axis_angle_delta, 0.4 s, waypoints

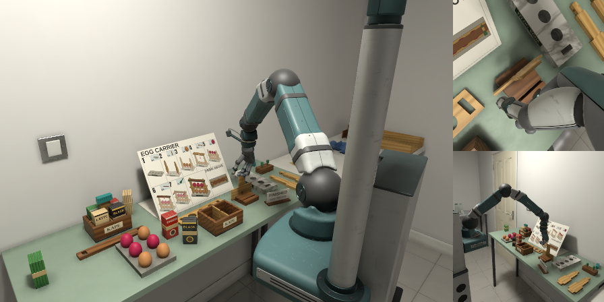R 517 -304 145, 3 60 -80, -4 -80 -60, 0, tips 53 47 117, 20 41 118, 5 43 114. Base. Camera -169 686 692, 57 -75 -34, -79 -61 0

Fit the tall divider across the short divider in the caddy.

position: 1.6 -4.3 1.5; rotation: 0.00 -0.01 -1.00 17.4; thumb: 0.0 0.0 0.0; index: 0.0 0.0 0.0; middle: 0.0 0.0 0.0
